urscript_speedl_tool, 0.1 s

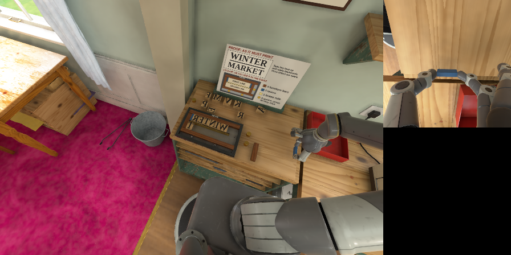R 554 807 325, 1 100 3, 37 -4 93, 47, tips 0 -36 176, 30 116 164, 0 34 178, -30 114 166. Base. Camera 878, 0 87 50, 100 0 0

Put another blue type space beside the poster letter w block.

speedl(in_tool([0.128, -0.005, -0.039, 0.00, 0.00, 0.00]), a=5)
rq_move(183)
set_thumb([0.000, 0.000, 0.000])
set_index([0.000, 0.000, 0.000])
set_middle([0.000, 0.000, 0.000])
set_ring([0.000, 0.000, 0.000])
set_base([0.000, 0.000, 0.00])
